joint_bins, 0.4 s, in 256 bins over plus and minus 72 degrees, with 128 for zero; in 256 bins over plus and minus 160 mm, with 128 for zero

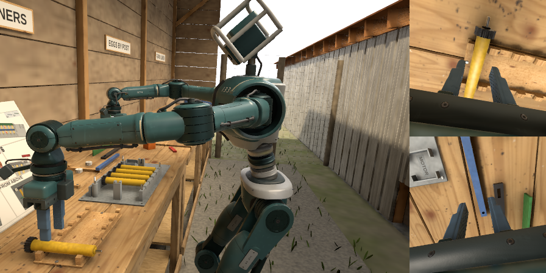R joints 94 37 -100 60 -81 83 -64, 593 -293 103, 1 5 -100, 100 -7 0, 34. L joints 88 56 -97 58 -86 82 -6, 537 486 71, 0 0 -100, -13 -99 0, 40. Torso joints 412. Base. Camera 254 1105 421, -6 -98 -20, -100 5 6

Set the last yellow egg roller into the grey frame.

128 128 128 128 128 128 128 78 124 128 128 127 129 124 127 93 128 128 128 128
